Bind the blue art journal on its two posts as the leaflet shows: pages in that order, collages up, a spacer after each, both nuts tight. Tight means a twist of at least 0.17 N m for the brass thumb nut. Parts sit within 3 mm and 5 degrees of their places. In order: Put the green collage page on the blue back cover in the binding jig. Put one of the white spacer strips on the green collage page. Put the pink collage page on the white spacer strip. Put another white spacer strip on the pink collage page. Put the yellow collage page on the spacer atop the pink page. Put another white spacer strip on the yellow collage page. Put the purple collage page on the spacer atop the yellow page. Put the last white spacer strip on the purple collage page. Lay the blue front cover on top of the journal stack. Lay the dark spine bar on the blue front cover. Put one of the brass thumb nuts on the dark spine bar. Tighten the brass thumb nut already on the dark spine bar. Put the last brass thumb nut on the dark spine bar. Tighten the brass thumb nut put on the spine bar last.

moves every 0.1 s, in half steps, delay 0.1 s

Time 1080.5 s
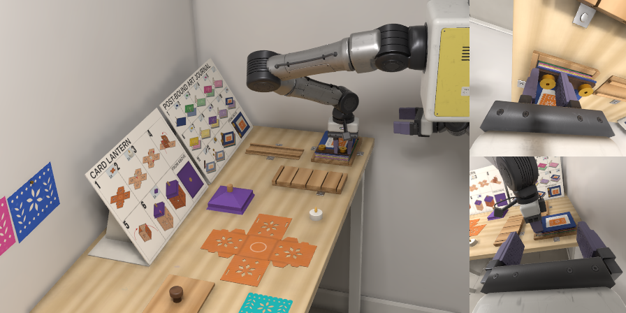C529 R614745749406506535535500594094e725750688 L572771749500600499400500501032e509685715

L500500500500390500500
L500500500502390501500
L500500500500390500500
L500500500500390500500
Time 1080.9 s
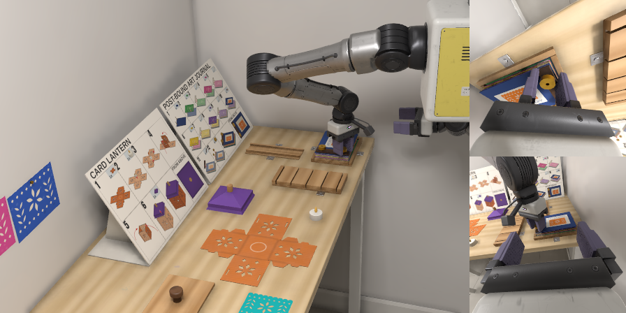C529 R614745749406506535535500594094e725750688 L571771749500600500432500427032e509686713

L500500500500390500500e500500500
L500500500500390500500
L500500500500390500500
L500502500500390500500
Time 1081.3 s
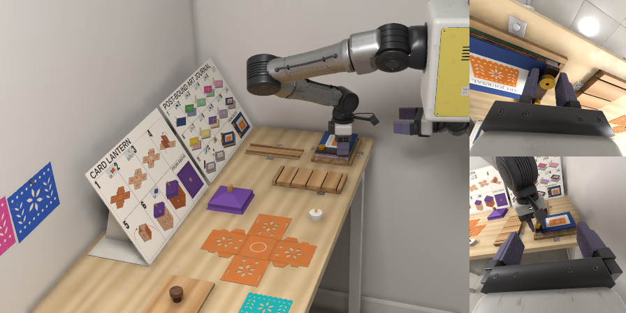C529 R614745749406506535535500594094e725750688 L571771749500600500509500400032e509686713

L500500500500390500500
L500500500500390500500
L500500500500390500500
L500500500500390500500
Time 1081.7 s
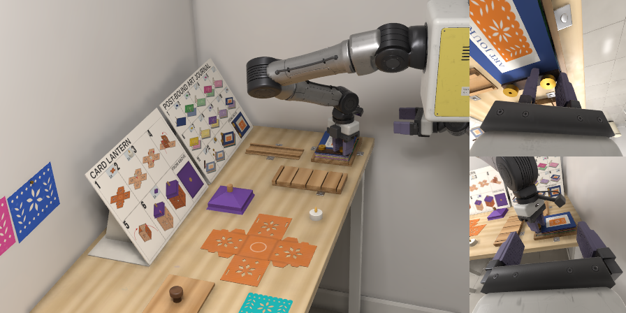C529 R614745749406506535535500594094e725750688 L571771749500600500580500440032e509688711

L500500500500388500500
L501500498501390498500
L501500498500390500500
L500500500500390500500
